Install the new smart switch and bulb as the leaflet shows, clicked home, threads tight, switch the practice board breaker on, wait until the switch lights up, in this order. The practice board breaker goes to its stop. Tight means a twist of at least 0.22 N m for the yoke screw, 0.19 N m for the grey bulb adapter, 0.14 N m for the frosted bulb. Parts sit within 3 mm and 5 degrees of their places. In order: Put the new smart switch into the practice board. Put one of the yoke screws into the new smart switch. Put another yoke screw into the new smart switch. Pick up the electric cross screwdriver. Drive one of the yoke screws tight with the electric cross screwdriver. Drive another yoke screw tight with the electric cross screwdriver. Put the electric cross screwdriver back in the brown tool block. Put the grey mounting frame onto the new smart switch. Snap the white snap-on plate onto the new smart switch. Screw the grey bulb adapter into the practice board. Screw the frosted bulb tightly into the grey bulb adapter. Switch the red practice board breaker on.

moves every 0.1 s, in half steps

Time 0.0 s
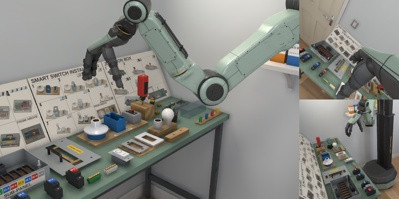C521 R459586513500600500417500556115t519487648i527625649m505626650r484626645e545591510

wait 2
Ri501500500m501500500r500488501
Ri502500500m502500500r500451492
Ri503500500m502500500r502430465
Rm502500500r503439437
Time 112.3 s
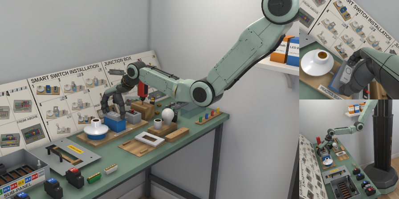C521 R457660618499600501424498565088t519501649i531608650m508608649r487548580e549608547

R507514494t502495501i500512500m501513502
R503504497t501489500i500514499m500517501
R503496497t501483497i500511499m500522500
R503492497t501481495m499510499
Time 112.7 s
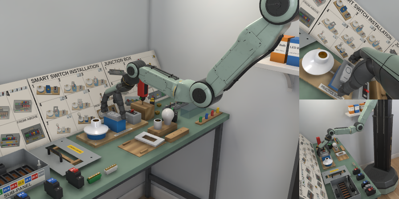C521 R458660618500600500424500565114t520492649i531624649m509626651r487548580e550608546

Rt500492497m500501499
R500496500t499499500i500499500m500496499
hold
Rt499503501
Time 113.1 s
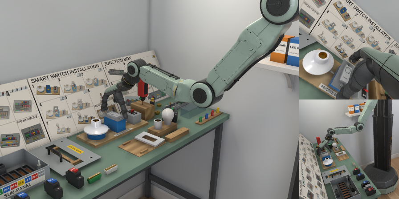C521 R458659618500600500424500565115t520485647i531625649m508626650r487548580e550608546

R500502500
R501504498
R501506498
R500514500
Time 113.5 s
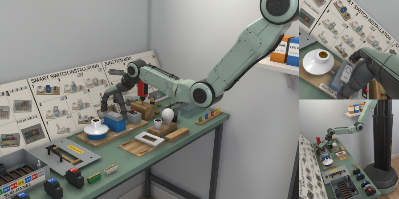C521 R458659617500600500424500565115t519487647i531625649m508626650r487548580e550608546

R500518500
R500516500
R500510500
R500506500
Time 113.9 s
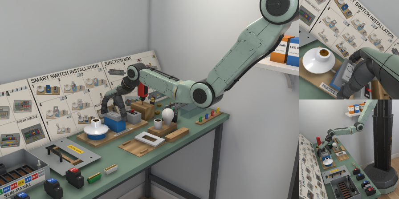C521 R458663617500600500424500565115t519487647i531625649m508626650r487548580e550608546

hold
hold
hold
Rt500508501i500493501m500496500
Rt500510501i500492501m500493500
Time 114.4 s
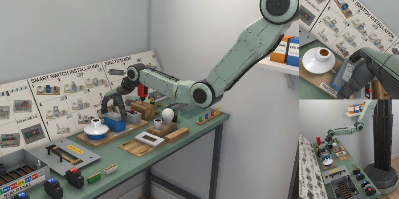C521 R458663618500600500424500565115t519489648i531623649m508625650r487548580e550608546

Ri500493501m500490500
Rt500501500i500499500m500494500
Rt500504501i500498500m500499500
Rt500511502i500494501m500496501r500500499
Rt500520503i500491502m500493501r500500496
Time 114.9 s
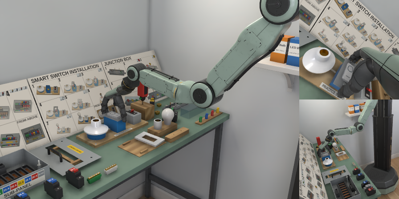C521 R458663617500600500424500565106t520494648i531619649m508619650r487548579e550608546

Rt500525502i499488502m500490500
Rr500500496
Rr500500497
Rt501523502r500500497
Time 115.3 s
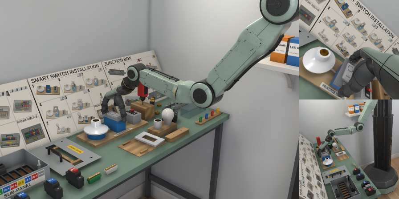C521 R458663617500600500424500565104t519495648i531618650m508618650r487549574e550608546

Rr500500497
Rr500501497
hold
R500498500r500501497
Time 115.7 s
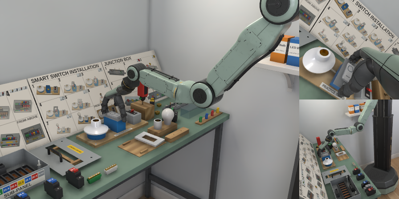C521 R458663617500600500424500565104t519495648i531618650m508618650r487549571e550608546

R500496500
R500492500r500501497
hold
hold
R500492500t500517502i500491502m500493501r500501499
